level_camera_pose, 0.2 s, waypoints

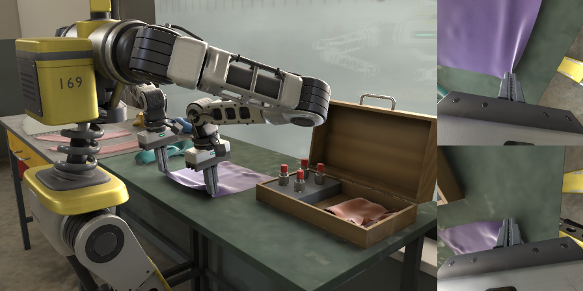R -21 412 1010, 10 99 7, -78 12 -61, 2. L -173 412 1190, 9 99 7, -78 11 -62, 2. Base. Camera 1207, 0 28 96, 100 1 0
R495603503510599507422512439002 L457603548509599507422511438002 B500500500

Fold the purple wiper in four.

R486605494506600504422507438000 L449605540502600502421503438000
